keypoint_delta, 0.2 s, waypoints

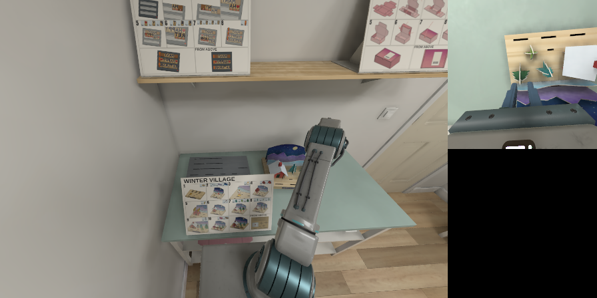R 523 654 618, 0 100 0, -100 0 3, 22. Base. Head -3 43. Camera 810, 0 68 73, 100 0 0

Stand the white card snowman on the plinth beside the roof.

R462472491500500505500500495 B500500500
